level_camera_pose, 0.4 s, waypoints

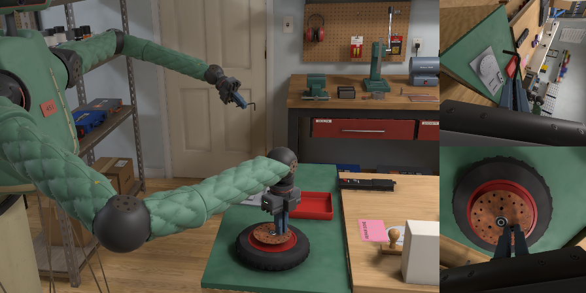R 150 727 1177, 1 100 -1, 80 0 60, 8. L 78 557 1872, 58 48 -66, 25 -87 -42, 4. Base. Camera 809, -1 37 93, 100 4 0
R538682544501600499580500560008 L520639718558548434525413458004 B500500500

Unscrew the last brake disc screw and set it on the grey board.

R537682544500600500511500599000 L520639718558548434525413458000
